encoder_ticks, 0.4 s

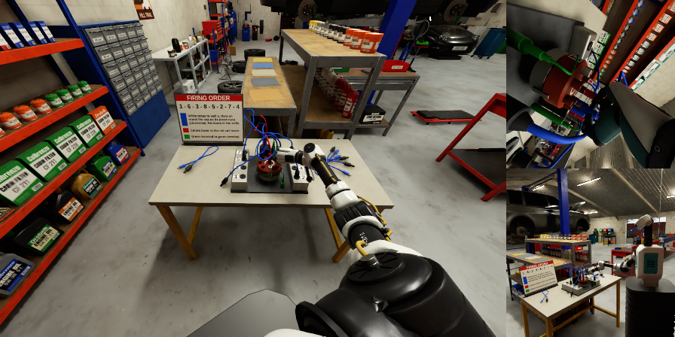R joints 25 44 65 95 -41 -143, 622 -522 176, 89 -34 -29, 32 94 -10, 3, tips 20 34 106, 18 58 108, 6 45 63, -10 43 56, -22 42 51. Torso joints 435. Base. Head -30 42. Camera 64 -48 725, 64 -37 -67, -50 -87 0
2332,2543,2790,3124,1577,416,3,20,34,106,18,58,108,6,45,63,-10,43,56,-22,42,51,435,0,0,2048,1707,2527

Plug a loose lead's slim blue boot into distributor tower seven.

2347,2535,2772,3103,1557,418,0,21,58,91,24,34,91,6,45,63,-10,43,56,-21,41,51,435,0,0,2048,1707,2527
